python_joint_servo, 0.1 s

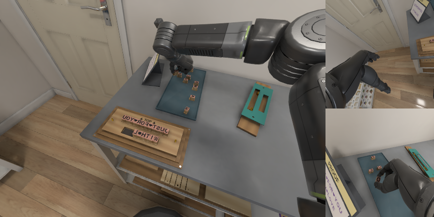R joints 127 21 -118 77 74 -87 140, 691 -196 82, 38 8 -92, 22 -98 0, 7, tips 15 30 124, 16 60 125, 7 44 65, -10 41 58, -22 41 53. L joints 25 113 33 118 111 -85 38, 385 334 276, 0 0 -100, -100 0 0, 96, tips 15 12 123, 21 -106 124, 4 -106 125, -13 -107 122, -28 -104 102. Torso joints 135. Base. Head -12 35. Camera 200 -17 403, 64 -17 -75, -20 -98 5
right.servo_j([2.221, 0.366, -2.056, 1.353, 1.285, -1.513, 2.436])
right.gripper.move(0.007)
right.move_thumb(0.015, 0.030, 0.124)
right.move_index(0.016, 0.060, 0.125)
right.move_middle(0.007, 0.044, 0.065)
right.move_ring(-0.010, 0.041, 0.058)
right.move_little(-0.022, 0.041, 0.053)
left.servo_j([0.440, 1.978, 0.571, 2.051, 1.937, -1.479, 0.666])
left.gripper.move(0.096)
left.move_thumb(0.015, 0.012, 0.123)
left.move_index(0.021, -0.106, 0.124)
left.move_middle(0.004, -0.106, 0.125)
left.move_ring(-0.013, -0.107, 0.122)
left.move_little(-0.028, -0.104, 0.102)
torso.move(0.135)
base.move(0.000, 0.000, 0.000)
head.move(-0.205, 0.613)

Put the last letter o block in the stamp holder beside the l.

right.servo_j([2.276, 0.406, -2.023, 1.604, 1.278, -1.524, 2.484])
right.gripper.move(0.000)
right.move_thumb(0.017, 0.041, 0.121)
right.move_index(0.017, 0.050, 0.122)
right.move_middle(0.006, 0.045, 0.063)
right.move_ring(-0.010, 0.042, 0.056)
right.move_little(-0.022, 0.042, 0.051)
left.servo_j([0.438, 1.979, 0.571, 2.051, 1.935, -1.478, 0.666])
head.move(-0.202, 0.611)
